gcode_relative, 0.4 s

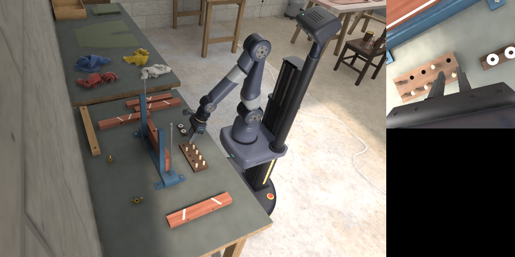R 378 -45 830, 34 -5 -94, -15 -99 0, 28. Base. Camera 841 846 1789, -35 -66 -67, -91 41 7

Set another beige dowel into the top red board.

G91 G1 X-6.7 Y-2.5 Z-24.9 A0.0 B-0.1 C-0.5 S27.6
